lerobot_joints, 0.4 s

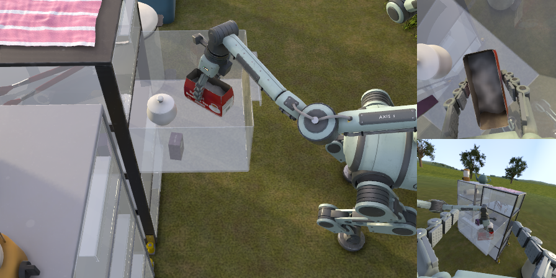R joints 16 37 36 132 -79 79 -11, 457 -240 427, 62 78 -7, 78 -63 -6, 116. L joints 67 7 -59 56 -129 85 17, 727 10 68, 22 -9 -97, -40 -92 0, 68. Torso joints 80. Camera 486 902 1045, 15 -58 -80, -97 -24 -1
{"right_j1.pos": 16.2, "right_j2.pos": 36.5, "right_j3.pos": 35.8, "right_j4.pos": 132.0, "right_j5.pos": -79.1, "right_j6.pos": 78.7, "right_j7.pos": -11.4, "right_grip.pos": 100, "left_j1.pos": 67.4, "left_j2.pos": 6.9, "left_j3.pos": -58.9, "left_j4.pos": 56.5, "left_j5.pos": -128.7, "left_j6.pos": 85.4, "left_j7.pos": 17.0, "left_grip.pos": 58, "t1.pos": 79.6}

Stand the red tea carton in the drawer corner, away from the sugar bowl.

{"right_j1.pos": 16.2, "right_j2.pos": 36.5, "right_j3.pos": 35.8, "right_j4.pos": 132.0, "right_j5.pos": -79.0, "right_j6.pos": 78.7, "right_j7.pos": -11.4, "right_grip.pos": 100, "left_j1.pos": 67.6, "left_j2.pos": 2.8, "left_j3.pos": -59.6, "left_j4.pos": 54.8, "left_j5.pos": -133.7, "left_j6.pos": 87.4, "left_j7.pos": 36.5, "left_grip.pos": 56, "t1.pos": 79.6}
